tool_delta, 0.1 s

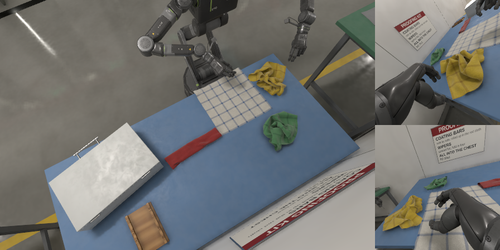R 197 1050 778, 81 57 9, 22 -16 -96, 44, tips 15 17 124, 24 76 125, 6 76 125, -10 40 66, -21 39 59. L 566 1081 877, -10 94 -33, 27 35 90, 44, tips 15 -18 124, 24 -77 125, 6 -77 125, -10 -40 66, -21 -39 60. Base. Camera 2019, -6 92 38, 100 6 0

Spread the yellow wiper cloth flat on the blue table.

R500500500500500500501t500500500i500499500m500500500r500499500l500500499 L501507516501506515494t500496499i500502500m500502500l500500500 B500500500
